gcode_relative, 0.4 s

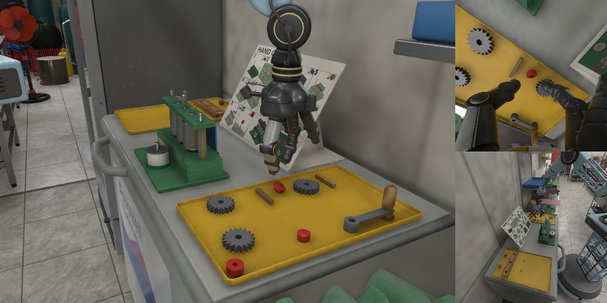R 545 -484 949, 0 1 -100, 98 19 0, 41, tips 0 -33 176, 30 125 157, 0 31 178, -30 125 157. Base. Camera -67 -924 1286, 65 65 -39, 70 -71 0

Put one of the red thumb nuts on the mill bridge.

G91 G1 X0.5 Y-0.5 Z-6.2 A0.0 B0.0 C0.0 S41.2
